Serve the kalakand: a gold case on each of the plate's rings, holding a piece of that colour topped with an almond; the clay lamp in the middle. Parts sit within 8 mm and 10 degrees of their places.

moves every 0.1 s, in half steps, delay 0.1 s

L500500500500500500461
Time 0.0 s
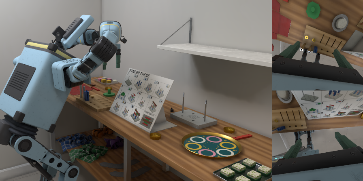C514 R466569673501600500568500427110e464536598 L439588754500600499569499427110e376547799

L501504509
L503512522502498501500
L506526548502494501500
L509540576500492500500
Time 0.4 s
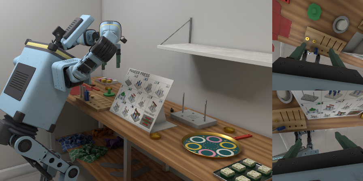C514 R466569672501600500568500427110e464536598 L440593762500600500571500429071e375549801

L513550597498490499500
L515558605500490500500
L515558605500490500500e476534528
L516558608500488500500e480532523
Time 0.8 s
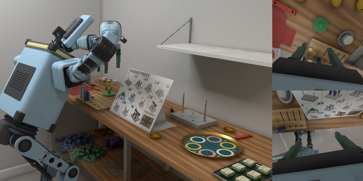C514 R466569673501600500568500427110e464536598 L442605786500600500576500435071e370558808

L516556608500488500500e486534519
L515560610500488500500e493536515
L516558608500488500500
L516560608501490498500
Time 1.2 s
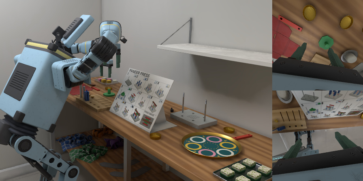C514 R466569673501600500568500427110e464536598 L446618810500600499582500442071e368566812

L514564599501490498500
L514568586502490501500
L510562562502494501500
L507546532501498498500
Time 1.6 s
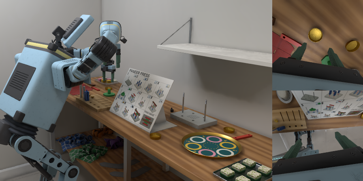C514 R466569673501600500568500427110e464536598 L447631826499600500585501447071e372575811

L505526510
L502510501
hold
hold
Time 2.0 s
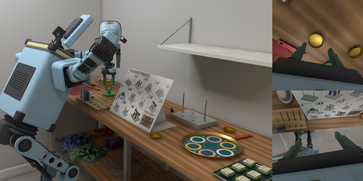C514 R466569673501600500568500427110e464536598 L448634827500600500585500447071e372577811

L500500500
hold
L498508506
L496518513
L495530515
L497540510e500510500
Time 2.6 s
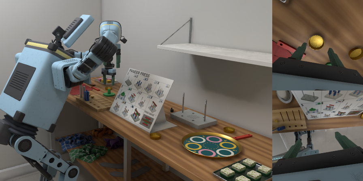C514 R466569673501600500568500427110e464536598 L447637829500600500585500447071e372579811

L499538504e500514500
L500526500e500512500
L500516500
L500506500
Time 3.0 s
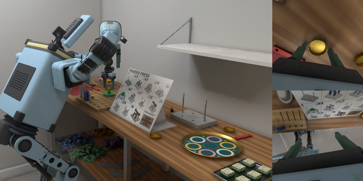C514 R466569673501600500568500427110e464536598 L447644830500600500585500447071e372581811

hold
hold
L500500500500498500497
L500500500500498500496
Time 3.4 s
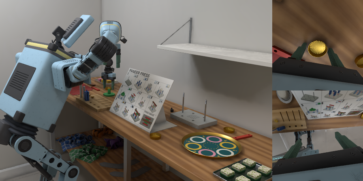C514 R466569673501600500568500427110e464536598 L447645830500600500585500447068e372581811

hold
L500500500500500500497
hold
L500500500500500500497
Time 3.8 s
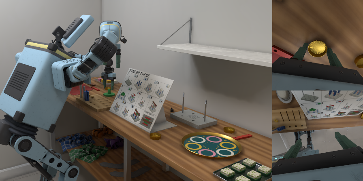C514 R466569673501600500568500427110e464536598 L447645830500600500585500448064e372581811

hold
L500500500500500500497
hold
hold
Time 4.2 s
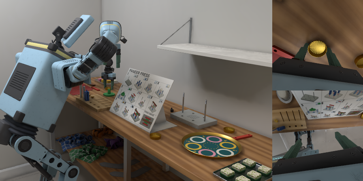C514 R466569673501600500568500427110e464536598 L447645830500600500585500448059e372581811

L501496498
L501482498
L495460496
L480432483
L462412467
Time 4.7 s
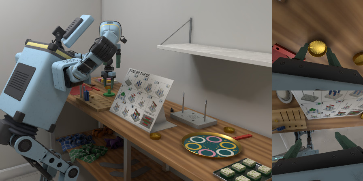C514 R467569673501600500568500427110e464536598 L446639829500600500585500448059e369577813

L441420448e436450528
L427436433e424456526
L416448423499498502500e421464523
L409456416
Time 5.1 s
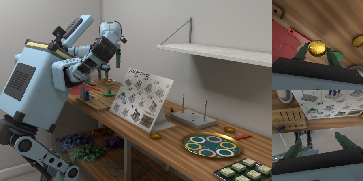C514 R466569673501600500568500427110e464536598 L433622816501600500585500448059e353568818

L408460414499498502500
L407462416499498502500
L407462416499498502500e440478504
L407462416e441472500
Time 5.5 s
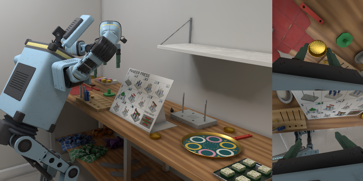C514 R466569673501600500568500427110e464536598 L413613798500600501586500449059e338563821

L412462419499498502500
L421466426
L442476446
L463486465
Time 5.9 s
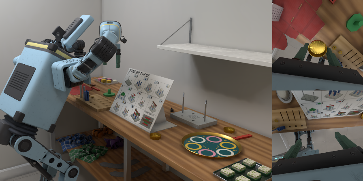C514 R466569672501600500568500427110e464536598 L394605780500600501587500450059e329558820

L485494482
L496498494
hold
hold
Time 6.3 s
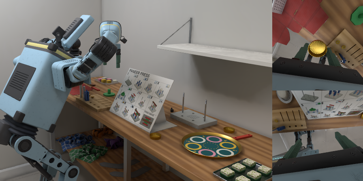C514 R466569673501600500568500427110e464536598 L392604778500600500587500450059e328558820

R500496500 L500496500
R500486500e504492499 L500484500e505504504
R498472499e506480500 L500470500501500498500e509502505
R498458499501500498500e503468499 L502460501e510494503
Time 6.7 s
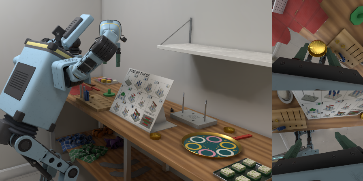C514 R466566672501600501568500427110e464534598 L392600778500600500587500450059e329558820

R499448497e498460499 L500450500e512488502
R501452498e498458499 L500450500e508480501
R500456500e496458499 L500456500e505474497
R500462500e496460499 L500462500503500499500e503474497
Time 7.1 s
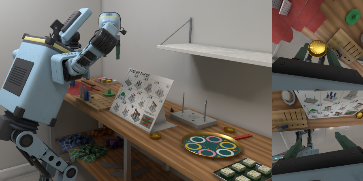C514 R466554672502600501568499427110e464525598 L392588778500600500587500450059e330554820

R498466499e497460497 L500464500e501474496
R498462499502500501500e495458496 L500462500e501472496
R500458500e493456496 L501458498e499470496
R500462500e495454496 L501462498e498472493
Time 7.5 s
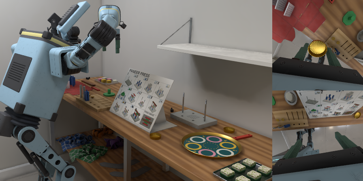C514 R466546672502600502568500427110e463515598 L392580777501600501587500450059e331547819

R500462500e494450498 L500460500e498472493
R500458500e492446498 L499458502e497470491
R501466503e492448498 L500468500e495474490
R503482503498500499500e496456499 L502484501497500501500e497486491
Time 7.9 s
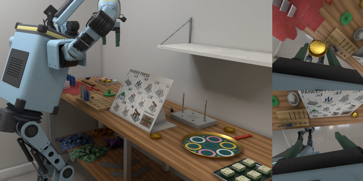C514 R466538672502600502568500427110e461504597 L392572778501600501587500450059e330541817

R503498503497500501500 L502500501e502504494
R503504503 Le504512499
hold
hold
